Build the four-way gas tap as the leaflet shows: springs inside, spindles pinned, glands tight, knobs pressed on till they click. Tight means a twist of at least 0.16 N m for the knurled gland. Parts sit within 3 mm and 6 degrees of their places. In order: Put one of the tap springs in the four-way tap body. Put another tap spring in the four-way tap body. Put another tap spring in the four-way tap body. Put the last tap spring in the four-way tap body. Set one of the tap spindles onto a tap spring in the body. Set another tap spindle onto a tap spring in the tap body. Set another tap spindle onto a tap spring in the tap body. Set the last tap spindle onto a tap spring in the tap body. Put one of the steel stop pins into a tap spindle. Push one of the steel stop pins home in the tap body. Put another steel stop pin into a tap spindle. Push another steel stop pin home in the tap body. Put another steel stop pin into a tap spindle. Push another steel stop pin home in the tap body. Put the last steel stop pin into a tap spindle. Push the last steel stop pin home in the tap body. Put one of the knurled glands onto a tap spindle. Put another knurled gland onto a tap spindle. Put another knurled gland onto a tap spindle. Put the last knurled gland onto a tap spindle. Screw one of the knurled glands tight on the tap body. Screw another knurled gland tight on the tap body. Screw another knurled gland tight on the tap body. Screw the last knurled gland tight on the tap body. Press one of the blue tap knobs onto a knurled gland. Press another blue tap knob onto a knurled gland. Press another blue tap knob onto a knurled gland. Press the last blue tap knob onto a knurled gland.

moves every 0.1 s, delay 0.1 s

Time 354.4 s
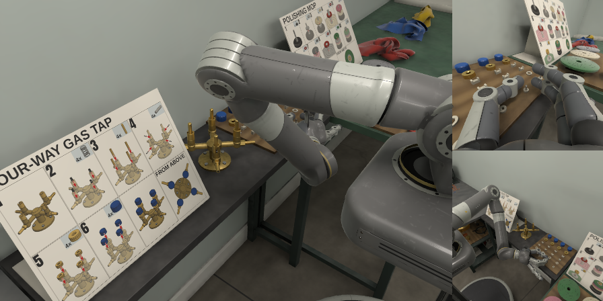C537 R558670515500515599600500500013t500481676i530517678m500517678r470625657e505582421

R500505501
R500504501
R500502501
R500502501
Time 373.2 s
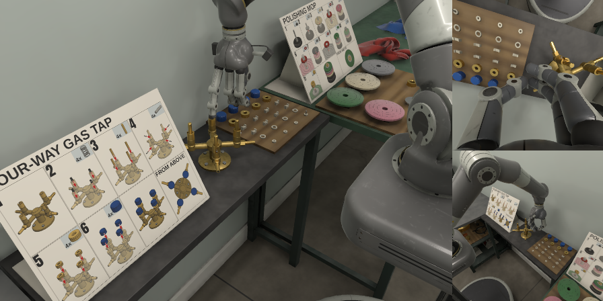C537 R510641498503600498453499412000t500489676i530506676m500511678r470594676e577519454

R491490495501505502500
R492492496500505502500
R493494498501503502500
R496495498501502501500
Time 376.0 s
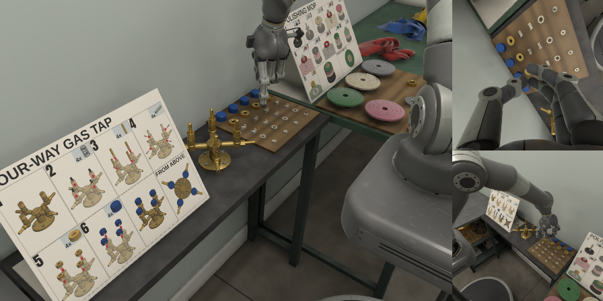C537 R530640525489596524534526410000t500489676i530506676m500511678r470594676e599518455

R503503504
R501501501
hold
R500500500
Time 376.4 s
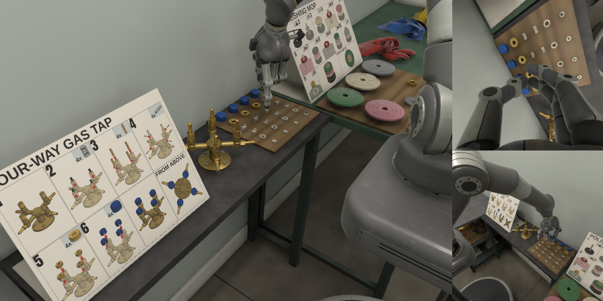C537 R531642527488596525536528411000t500489676i530506676m500511678r470594676e600518456

hold
hold
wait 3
R498498497499503501500
R496497494498508503500
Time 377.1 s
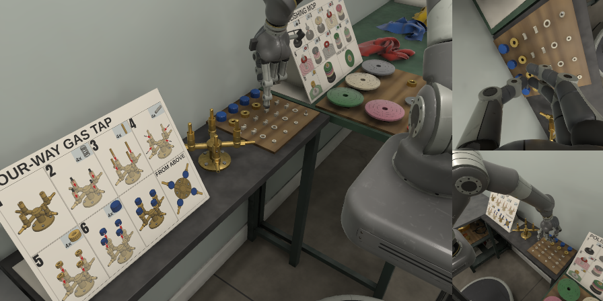C537 R531642526488596525535528411000t500489676i530506676m500511678r470594676e599518455

R494496491497513504500
R493496489496516504500
R493495488496517504500
R493495488496517505500
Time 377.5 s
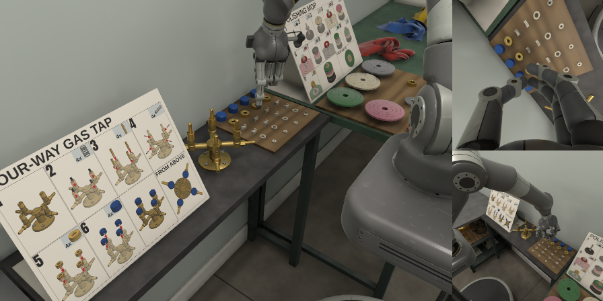C537 R528640522488597523514525404000t500489676i530506676m500511678r470594676e597516453

R493495487496517505500
R493495488496517504500
R492496488496517504500
R492496487496517505500
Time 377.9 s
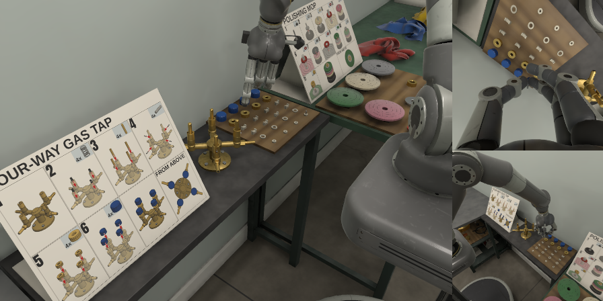C537 R525638517487597521486519403000t500489676i530506676m500511678r470594676e595513450

R493496488496518505500
R493496488496518504500
R492496488496517504500
R491496488497517504500
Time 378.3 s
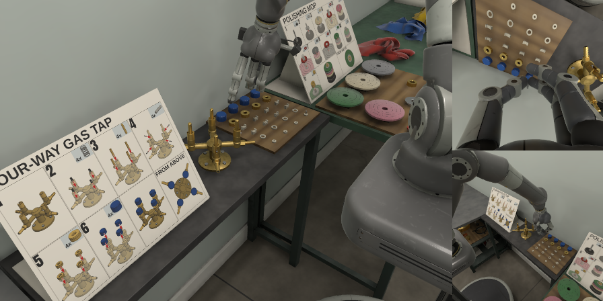C537 R521636511485597519459511410000t500489676i530506676m500511678r470594676e592510446

R491497488496517504500
R491497488496517503500
R491497489496518503500
R491498488496518503500
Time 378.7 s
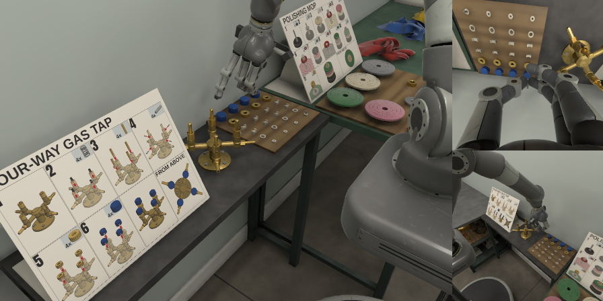C537 R517634506485597518435504424000t500489676i530506676m500511678r470594676e588508443

R491499488496517503500e496498496
R490498489496517504500
R490498489496517504500
R490499488496517503500
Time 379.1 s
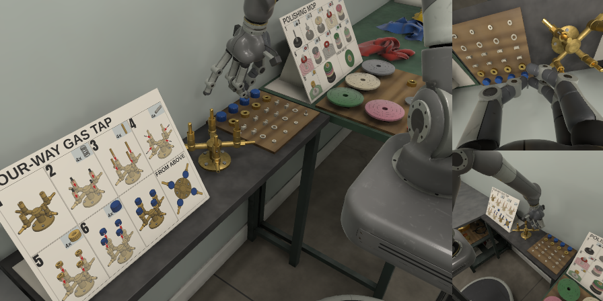C537 R513634501484597516417495445000t500489676i530506676m500511678r470594676e586507441

R490499487496518503500
R491499488496518503500
R491499488496517503500
R491499489496517503500
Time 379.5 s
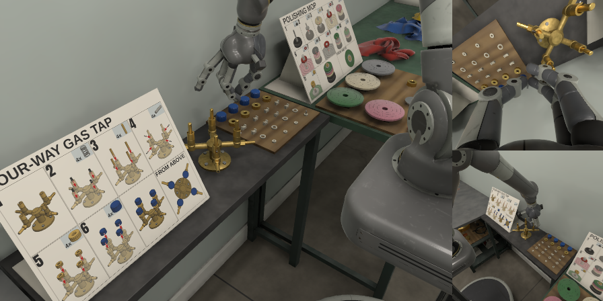C537 R509633495484598515405489470000t500489676i530506676m500511678r470594676e582506438

R490499489496518503500
R490499489496518502500m500490496
R490499489496517502500
R490499490496517503500
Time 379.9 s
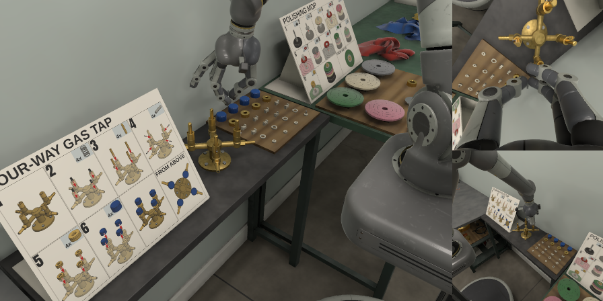C537 R504633490484598513401484499000t500489676i530506676m500511678r470594676e579505435

R490500491495518502500
R489500490495518502500
R489500490496517502500
R490499490496517502500
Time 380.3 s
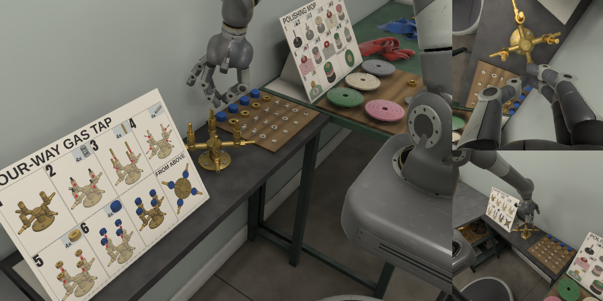C537 R499633486484598511406481527000t500489676i530506676m500511678r470594676e575505434

R490499491496518502500
R490500491496518502500
R490500490495517502500
R490500491495517502500
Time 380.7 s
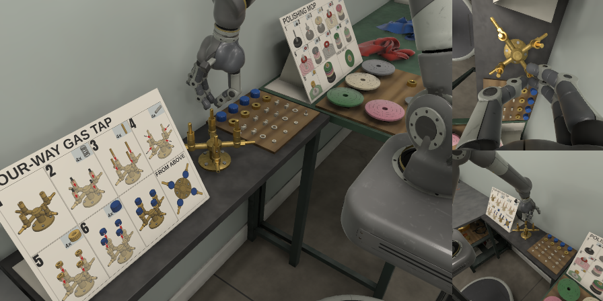C537 R495633482484598509418481553000t500489676i530506676m500511678r470594676e572505432

R489501491496518501500
R488501491496518501500
R486500492495517501500
R485500494495517501500
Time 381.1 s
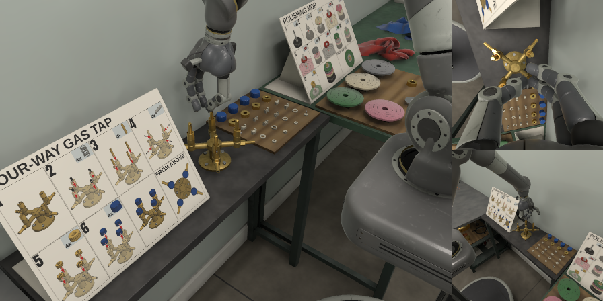C537 R490633477484599507436485575000t500489676i530506676m500511678r470594676e567506431

R482501494495517501500
R480501495494517501500
R480502495494517500500
R480505496495517500500e486509507
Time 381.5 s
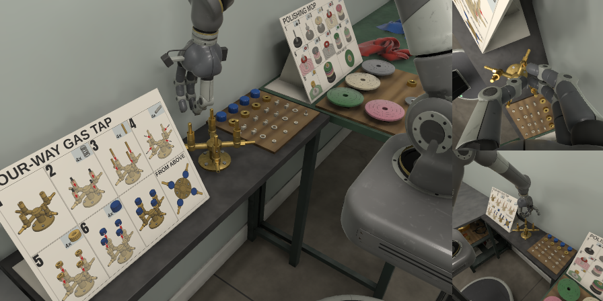C537 R482633475484599502459492591000t500489676i530506676m500511678r470594676e561509432

R479513494495514500500
R481519494495511501500
R488514496497506501500
R497504499
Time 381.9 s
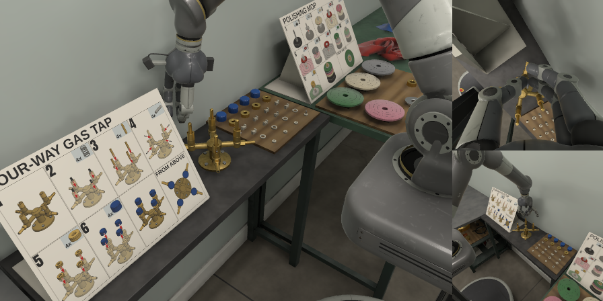C537 R473640472485599498478499598000t500489676i530506676m500511678r470594676e555514436

hold
hold
hold
hold
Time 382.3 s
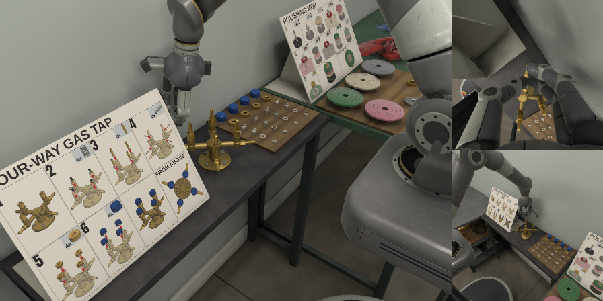C537 R473640472484599498478499598000t500489676i530506676m500511678r470594676e555514436

hold
hold
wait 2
R500502500
R500503500
